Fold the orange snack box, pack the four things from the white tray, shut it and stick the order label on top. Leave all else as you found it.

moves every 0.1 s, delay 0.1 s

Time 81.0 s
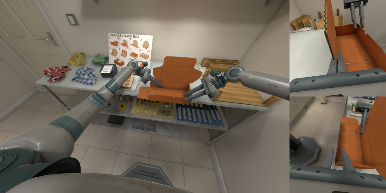C548 R565618355434575509513500599030e654552277 L535623393584552487485499401003e430606333 E510548

hold
hold
hold
R499499499500500500470
hold
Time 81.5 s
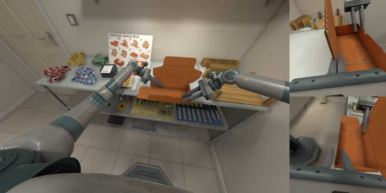C548 R564620355434575509513500599030e654553279 L535623393584552487485499401003e430606333 E510548

hold
R499499500
hold
R498500500
hold
hold
L500500499500500500516
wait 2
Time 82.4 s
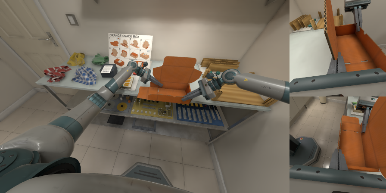C548 R564620355434575509514500599002e653553279 L535623393584553488486500401005e430606333 E510548

R499500499 L499498499
L488497500501500501500
L469495503501500504500
L450493507501500506500
L439491509501500508500
